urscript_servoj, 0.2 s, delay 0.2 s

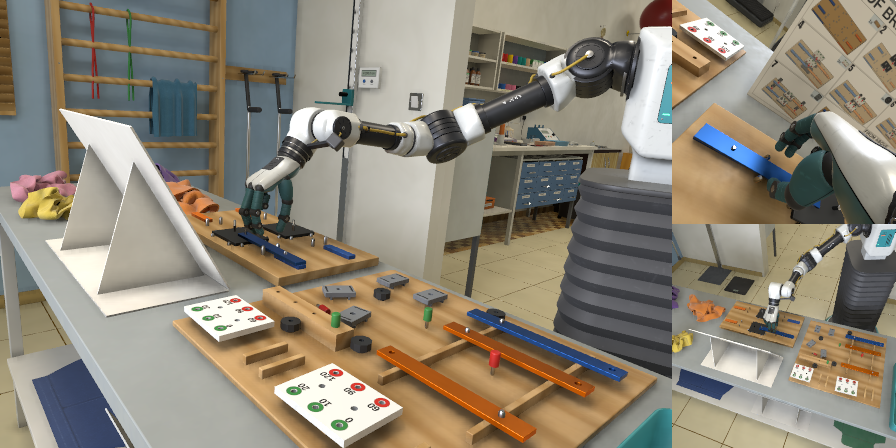R joints 25 55 65 53 -58 0, 487 -658 72, 4 5 -100, 94 -35 2, 35, tips 15 22 124, 24 72 126, 6 72 126, -10 40 65, -21 39 58. Torso joints 332. Base. Camera 1225 -93 315, -85 -48 -24, -51 86 7
servoj([0.4279, 0.9619, 1.1265, 0.9285, -1.0063, -0.0034])
rq_move(163)
set_thumb([0.015, 0.022, 0.124])
set_index([0.024, 0.072, 0.126])
set_middle([0.006, 0.072, 0.126])
set_ring([-0.010, 0.040, 0.065])
set_little([-0.021, 0.039, 0.058])
set_torso([0.332])
set_base([0.000, 0.000, 0.0000])

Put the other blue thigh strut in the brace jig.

servoj([0.2931, 0.8684, 1.4775, 0.6675, -1.1171, 0.3620])
set_ring([-0.010, 0.040, 0.066])
set_little([-0.021, 0.039, 0.059])
set_base([0.000, 0.000, 0.0005])
